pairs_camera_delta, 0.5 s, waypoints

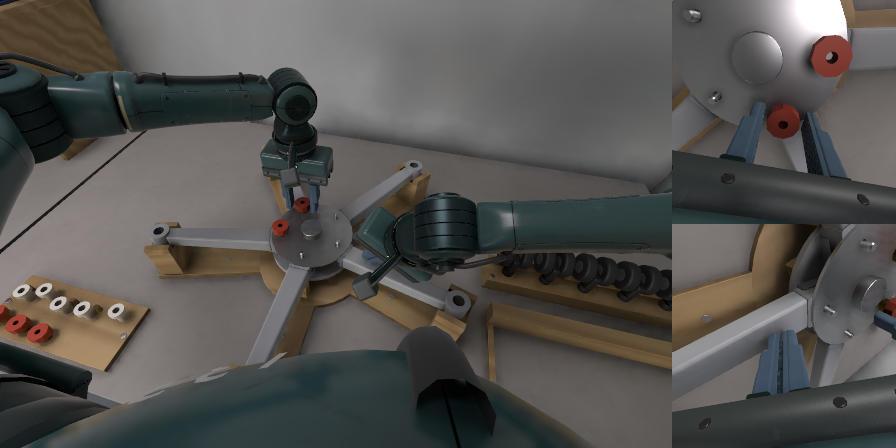R 59 50 523, -26 21 94, -80 -59 -9, 2. L -64 -39 595, 0 66 75, -97 -18 15, 37. Base. Head 15 49. Camera 529, 0 -66 -75

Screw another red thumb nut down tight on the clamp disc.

R: position x=+1 y=+11 z=+11 rotation rx=-1.3 ry=+0.5 rz=+0.0 grip=+5 | L: position x=+0 y=+0 z=+3 rotation rx=-0.3 ry=-42.8 rz=-48.7 | base forward=+0 left=+0 turn_left=+0.0
